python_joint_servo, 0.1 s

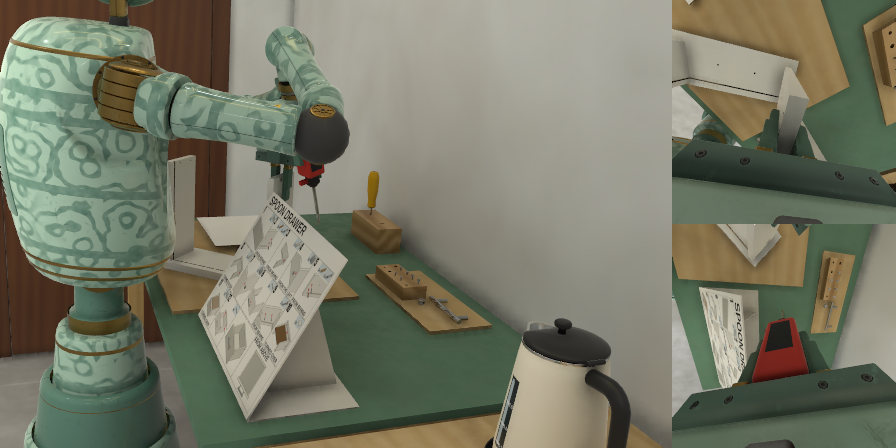R joints 85 35 -63 127 134 -139 -149, 395 -122 351, 26 5 -97, 92 29 26, 42. L joints 71 23 -71 109 121 -132 -4, 396 61 224, -1 -1 -100, 72 -69 0, 15. Torso joints 395. Base. Camera -81 -1507 644, 35 89 -28, 94 -35 7
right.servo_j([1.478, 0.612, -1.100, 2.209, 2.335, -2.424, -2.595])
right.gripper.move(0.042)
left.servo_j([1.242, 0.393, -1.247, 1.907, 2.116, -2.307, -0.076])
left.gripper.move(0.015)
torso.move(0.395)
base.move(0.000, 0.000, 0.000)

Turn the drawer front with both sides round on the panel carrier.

right.servo_j([1.482, 0.612, -1.099, 2.207, 2.339, -2.424, -2.596])
right.gripper.move(0.032)
left.servo_j([1.259, 0.334, -1.228, 1.745, 2.087, -2.313, -0.034])
left.gripper.move(0.000)
